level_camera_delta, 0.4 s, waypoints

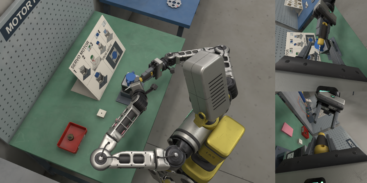R 79 1213 772, -73 -9 -67, -4 -98 19, 33. L 54 1179 706, 4 58 82, 39 74 -54, 62. Base. Camera 1442, 3 87 49, 100 -4 0

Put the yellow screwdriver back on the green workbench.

R500500500500500500490 L502528541500499500489 B500500500
